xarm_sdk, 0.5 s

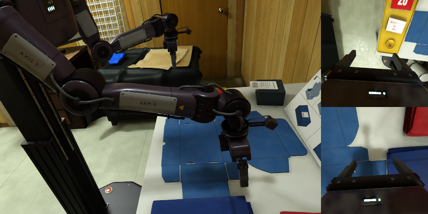R 612 -212 887, 9 -7 -99, -1 -100 7, 110. L 429 440 975, 0 0 -100, 0 -100 0, 110. Base. Camera 486 -655 1405, -13 83 -54, 99 6 -15
right.set_servo_cartesian([612.3, -211.7, 887.0, 175.9, -5.3, -0.2])
right.set_gripper_position(850)
left.set_servo_cartesian([429.1, 439.6, 975.2, 179.9, 0.1, 0.0])
left.set_gripper_position(850)
base.move(0.0, 0.0, 0.0)

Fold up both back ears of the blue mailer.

right.set_servo_cartesian([617.9, -217.1, 887.1, 175.9, -5.8, -0.2])
left.set_servo_cartesian([428.7, 439.6, 975.3, 179.9, 0.2, 0.0])
base.move(-0.1, 0.0, 0.0)
